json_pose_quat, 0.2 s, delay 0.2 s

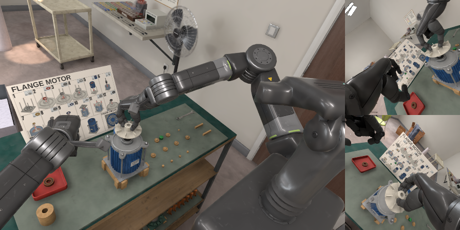R 480 0 1123, 0 0 -100, 97 26 0, 20, tips 15 30 124, 24 63 125, 6 65 126, -10 43 56, -22 42 51. L 480 182 1146, 30 -17 -94, -81 47 -34, 21, tips 17 -22 107, 17 -72 107, 6 -44 74, -10 -40 66, -21 -39 59. Base. Camera -4 337 1664, 52 -59 -62, -64 -75 17
{"right": {"position": [0.480, 0.000, 1.123], "rotation": [0.000, -0.609, -0.793, -0.001], "gripper": 0.020, "thumb": [0.015, 0.030, 0.124], "index": [0.024, 0.063, 0.125], "middle": [0.006, 0.065, 0.126], "ring": [-0.010, 0.043, 0.056], "little": [-0.022, 0.042, 0.051]}, "left": {"position": [0.480, 0.182, 1.146], "rotation": [0.087, -0.493, 0.852, -0.151], "gripper": 0.021, "thumb": [0.017, -0.022, 0.107], "index": [0.017, -0.072, 0.107], "middle": [0.006, -0.044, 0.074], "ring": [-0.010, -0.040, 0.066], "little": [-0.021, -0.039, 0.059]}, "base": [0.000, 0.000, 0.000]}

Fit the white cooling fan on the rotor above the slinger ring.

{"right": {"position": [0.481, 0.001, 1.113], "gripper": 0.004, "thumb": [0.016, 0.046, 0.119], "index": [0.023, 0.056, 0.123], "middle": [0.006, 0.055, 0.122]}, "left": {"little": [-0.021, -0.039, 0.060]}}
